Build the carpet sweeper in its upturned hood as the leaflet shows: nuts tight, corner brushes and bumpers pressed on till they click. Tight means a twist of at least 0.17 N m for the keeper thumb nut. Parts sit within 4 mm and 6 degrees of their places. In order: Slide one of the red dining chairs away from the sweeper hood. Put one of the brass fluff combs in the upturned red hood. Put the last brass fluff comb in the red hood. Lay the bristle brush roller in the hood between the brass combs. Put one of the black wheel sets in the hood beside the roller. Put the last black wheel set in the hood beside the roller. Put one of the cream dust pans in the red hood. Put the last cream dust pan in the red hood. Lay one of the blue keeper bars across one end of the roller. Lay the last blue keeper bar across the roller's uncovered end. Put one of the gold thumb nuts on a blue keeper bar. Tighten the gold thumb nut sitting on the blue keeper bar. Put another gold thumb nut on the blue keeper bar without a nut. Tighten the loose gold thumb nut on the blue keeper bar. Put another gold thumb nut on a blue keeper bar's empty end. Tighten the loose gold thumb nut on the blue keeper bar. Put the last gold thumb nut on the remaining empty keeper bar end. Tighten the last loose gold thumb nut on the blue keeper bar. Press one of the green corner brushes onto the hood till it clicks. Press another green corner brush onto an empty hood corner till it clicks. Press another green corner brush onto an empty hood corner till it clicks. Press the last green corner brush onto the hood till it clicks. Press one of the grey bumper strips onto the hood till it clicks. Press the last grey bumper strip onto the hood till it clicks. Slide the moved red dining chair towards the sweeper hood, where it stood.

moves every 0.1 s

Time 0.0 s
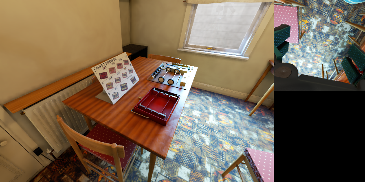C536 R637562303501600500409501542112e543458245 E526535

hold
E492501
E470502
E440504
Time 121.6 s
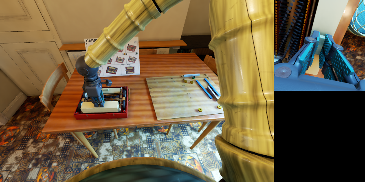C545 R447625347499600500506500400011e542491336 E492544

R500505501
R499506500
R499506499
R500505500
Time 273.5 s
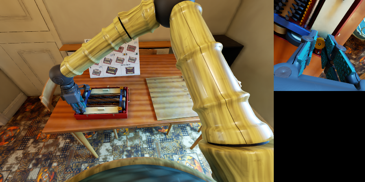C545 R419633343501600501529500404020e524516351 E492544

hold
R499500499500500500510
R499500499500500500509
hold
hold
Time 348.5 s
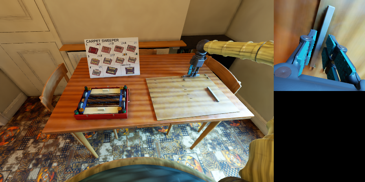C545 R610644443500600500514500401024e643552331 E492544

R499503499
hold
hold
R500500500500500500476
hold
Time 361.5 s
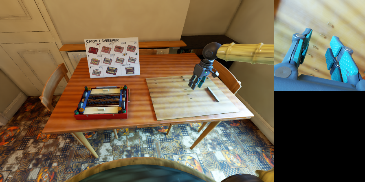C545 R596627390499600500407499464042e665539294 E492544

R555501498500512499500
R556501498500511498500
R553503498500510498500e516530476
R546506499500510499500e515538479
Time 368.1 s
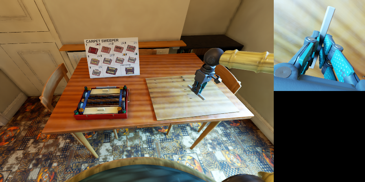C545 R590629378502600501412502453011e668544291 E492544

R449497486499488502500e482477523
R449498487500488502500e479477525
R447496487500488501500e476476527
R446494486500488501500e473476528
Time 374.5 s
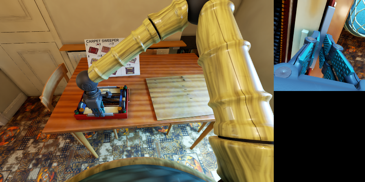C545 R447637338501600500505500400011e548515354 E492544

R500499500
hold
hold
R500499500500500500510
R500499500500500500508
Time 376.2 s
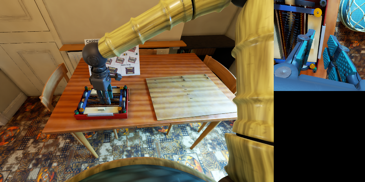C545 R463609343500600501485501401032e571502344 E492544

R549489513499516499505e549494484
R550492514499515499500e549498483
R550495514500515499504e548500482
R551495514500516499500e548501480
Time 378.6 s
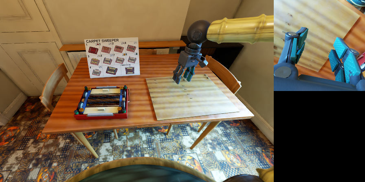C545 R559599370500600500405500467058e653518298 E492544

Re485472493
Re482468492
Re480467492
R499500500e478467492
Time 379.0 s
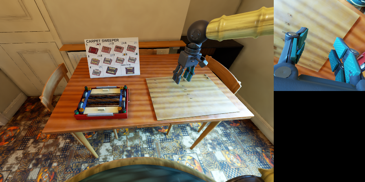C545 R559599370500600500405500468058e646505295 E492544

R499500500500499500500e476467493
Re475468493
R499499499e473469492
Re471470493
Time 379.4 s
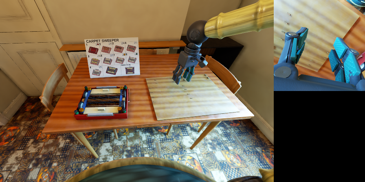C545 R559599370500600500406500467058e635491291 E492544

Re469470493
Re469472494
R499500500e468474495
Re467476496
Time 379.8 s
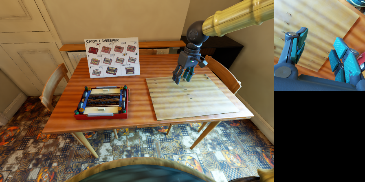C545 R559599370500600500406500467058e621478289 E492544

Re467477495
Re466479496
Re466480496
Re466482497
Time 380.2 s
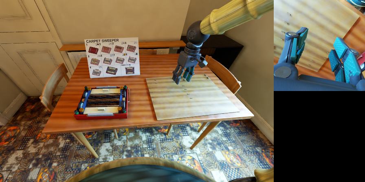C545 R559599370500600500406500467058e607469286 E492544

Re466484498
R499500500500500499500e466486498
R499500500e466487498
Re467488498
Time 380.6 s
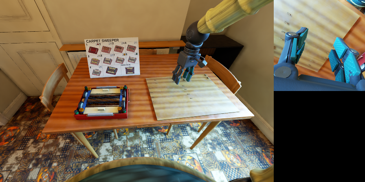C545 R559598370500600501406500467058e592463285 E492544

Re474491499
hold
hold
hold
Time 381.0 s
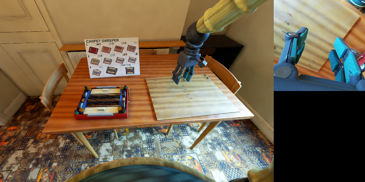C545 R559599370500600500406500467058e585460285 E492544

hold
hold
B500500499
B500500495
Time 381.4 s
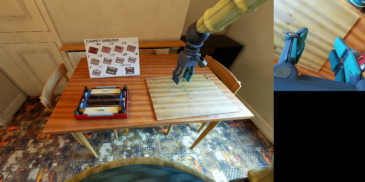C545 R559599370500600500406500467058e585460285 E492544

B500500487
B500500479
R501500499 B500500471
R501500499 B500500463
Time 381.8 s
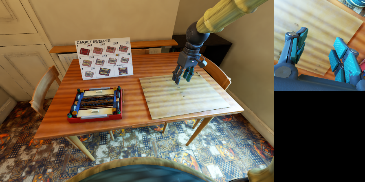C545 R559599370500600500406500467058e584460286 E492544

B500500456
B500500449
B500500443
R501499499 B500500437
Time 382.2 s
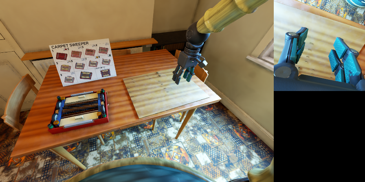C545 R559599370500600500406500467058e584460287 E492544

B500500432
B501500428
B501500425
B500500422
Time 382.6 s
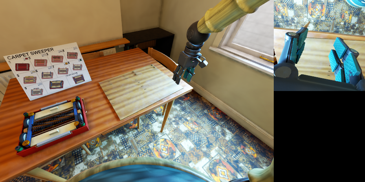C545 R559599370500600500406500467058e584460287 E492544

R500500499 B500500419
B500500419
B500500418
B501500419
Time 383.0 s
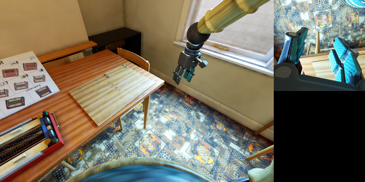C545 R559599370500600500406500467058e584460287 E492544

B501500420
B500500422
B500500425
B500500429
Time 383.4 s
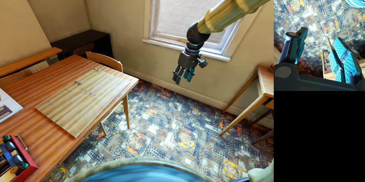C545 R559599370500600500406500467058e584460287 E492544

B500500434
B500500439
B500500444
R499499500 B500500450
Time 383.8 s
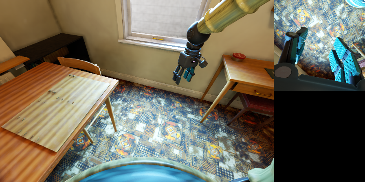C545 R559599370500600500406500467058e584460286 E492544

B501500458
R498500501 B501500465
B500500472
B500500480
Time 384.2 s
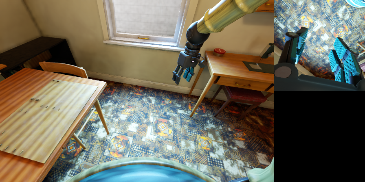C545 R559599370500600500406500467058e585460286 E492544

B500500489
R498500501 B499500496
B497500497
B492500494
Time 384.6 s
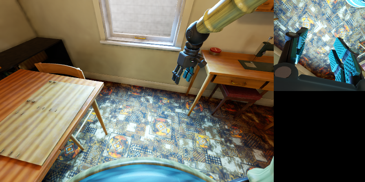C545 R559599370500600500406500467058e585460285 E492544

B486500490
B481501486
B476501482
B471501480
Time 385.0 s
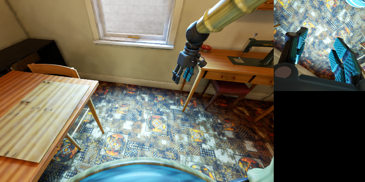C545 R559599370500600500406500467058e584460287 E492544

R500499498 B466501476
B462501471
R501499498 B457501467
B452502463
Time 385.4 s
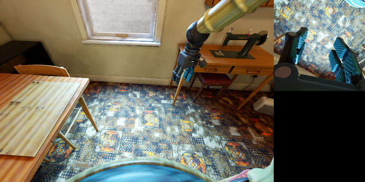C545 R559599370500600500406500467058e584460288 E492544

R500499499 B449502459
B445502458
B441503455
B439503451
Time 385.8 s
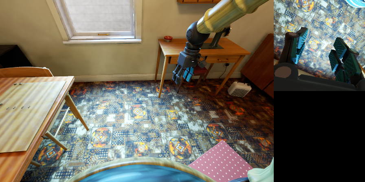C545 R559599370500600500406500467058e583460290 E492544

B436503451
B433503448
B432504446
R500499499 B430504445
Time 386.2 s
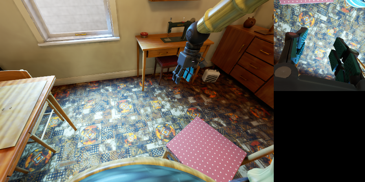C545 R559599370500600500406500467058e583460290 E492544

B428504445
B428504444
B427504443
B427504443
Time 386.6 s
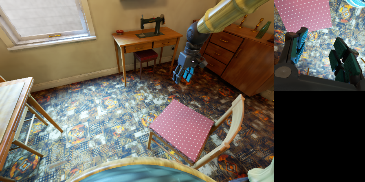C545 R559599370500600500406500467058e583460291 E492544

B427504443
B428504444
B429504445
B430504446
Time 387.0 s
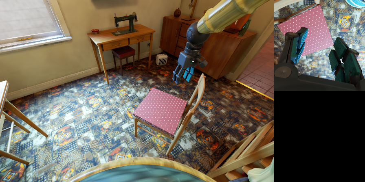C545 R559599370500600500406500467058e583460290 E492544

B432504448
B434503450
B436503453
B439503453
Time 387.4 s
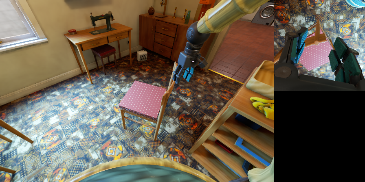C545 R559599370500600501406500467058e584460290 E492544

B443503456
B446502459
R498500501 B450502463
B454502465
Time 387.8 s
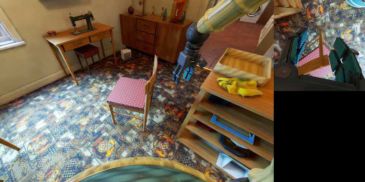C545 R559598370500600501406500467058e584460289 E492544

B458502469
B462501473
B467501478
B472501480
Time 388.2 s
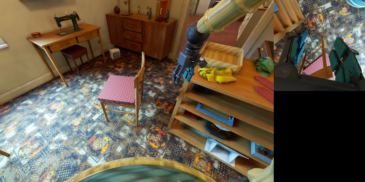C545 R559598370500600501406500467058e585460287 E492544

B478501484
R498500501 B483500489
B487500492
B492500494
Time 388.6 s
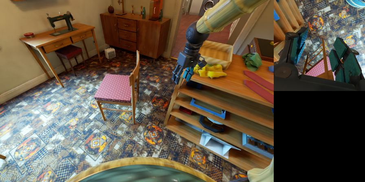C545 R559598370500600501406500467058e585460286 E492544

B498500498
B500500504
B500500512
B500500523
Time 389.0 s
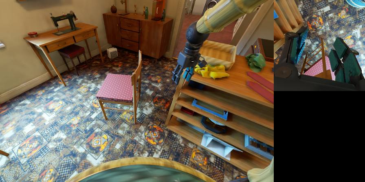C545 R559598370500600501406500467058e586460284 E492544

B501500532
B501500541
R498501501 B500500549
B500500557
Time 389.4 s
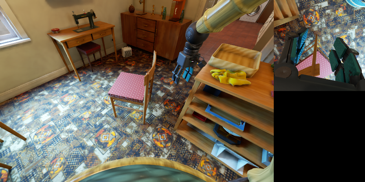C545 R558599370500600500406500467058e586460283 E492544

B500500564
R499500501500499500500 B500500569
B500500573
B499500576
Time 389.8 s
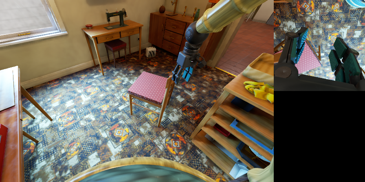C545 R558599370500600500406500466058e587461283 E492544

B499500579
B500500580
R499500500 B500500580
B500500578
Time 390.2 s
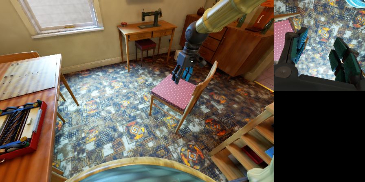C545 R558599370500600500406500466058e587460283 E492544

B499500576
B499500573
B500500569
B500500563
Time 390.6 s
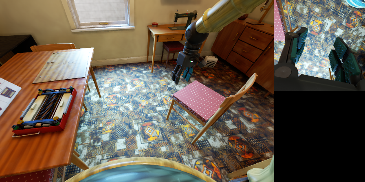C545 R558599370500600500406500466058e587460283 E492544

B500500556
B500500549
R501499499 B499500541
B499501532
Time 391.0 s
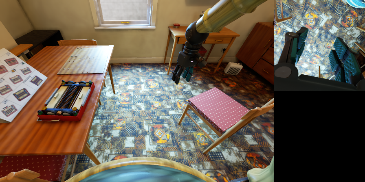C545 R558599370500600500406500466058e586460284 E492544

B500501524
B500501514
R501500500500501500500
hold
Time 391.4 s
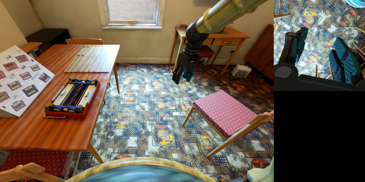C545 R559599370500600500406500467058e585460285 E492544

hold
hold
B500500500
E490499
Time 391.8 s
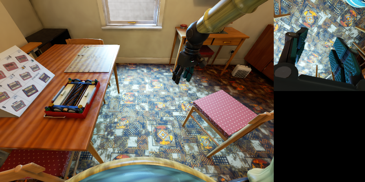C545 R559598370500600500406500467058e585460285 E491544

E465498
E433497
E407496
E399496
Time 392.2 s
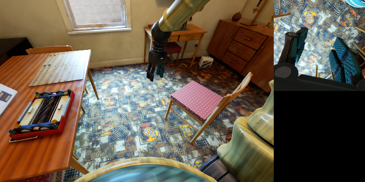C545 R515599381500600500419500442058e565461307 E475544

E412496
E442497
hold
hold
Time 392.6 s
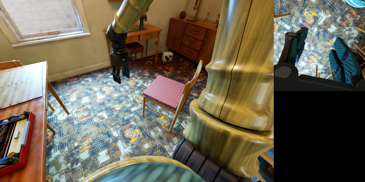C544 R476599380500600501436500423058e542461321 E460543

hold
hold
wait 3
R500502500
R500505500e500505500
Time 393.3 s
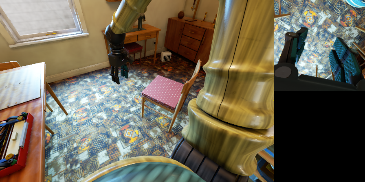C544 R475600380500600501437500423058e542461321 E460543

R500509500e501511499
R500513499e501515499
R500517499e500518500
R499521500e499520501
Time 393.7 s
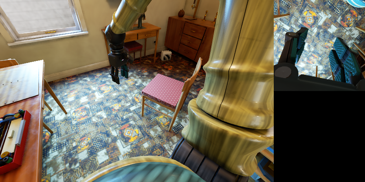C544 R475599380500600500437500423058e542460321 E460543

R499524500e498521502
R500524500e498521502
R500523499e499521501
R500520499e500520500
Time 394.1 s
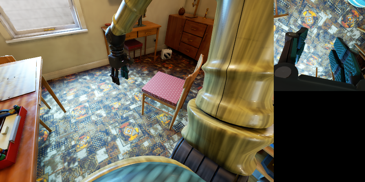C544 R475601380500600500437500423058e541460322 E460543

R500518500e501519499
R500518500e500520499
R500520500e500520500
R500519500e500520500
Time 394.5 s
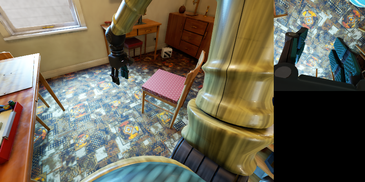C544 R475601380500600500437500423058e541460322 E460543

R500520500e500520500
R500519499e500520500
R499519499e500519500
R499518500e500519500
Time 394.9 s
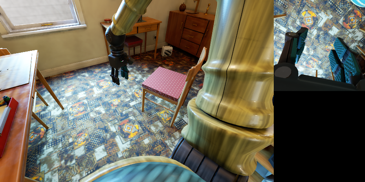C544 R475601380500600501437500423058e541460322 E460543

R500518500e500520499
R500520500e500520500
R500520499e500520500
R500521500e500520500
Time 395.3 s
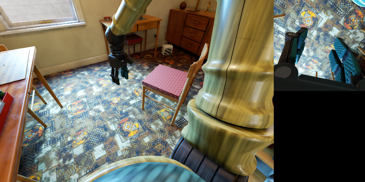C544 R475601380500600500437500423058e541460322 E460543

R500521500e500521500
R500521500e500521500
R500520500e501520500
R500519499e501520500
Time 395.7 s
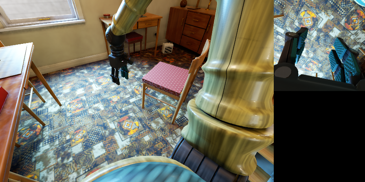C544 R475601380500600501437500423058e541460322 E460543

R499519499e500520499
R499519500e500520499
R500519500e501520500
R500520500e501520500
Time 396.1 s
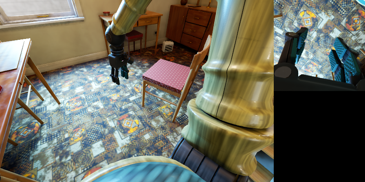C544 R475601380500600501437500423058e541460322 E460543

R500520500e500520500
R500519500e500520500
R500517499e501519499
R500514499e503518497
